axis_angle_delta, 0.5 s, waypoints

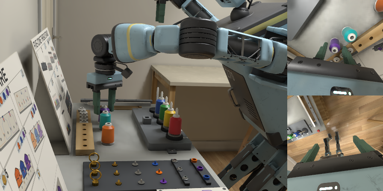R 406 -148 336, 0 0 -100, 0 -100 0, 110. L 608 212 50, -1 0 -100, 75 66 0, 47. Base. Camera 573 1288 383, -8 -96 -25, -100 7 7

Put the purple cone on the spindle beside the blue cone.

right position: 0.0 0.0 0.0
left position: 0.0 0.0 -1.1; rotation: -0.37 -0.80 0.48 0.1
base: 0.0 0.0 0.0
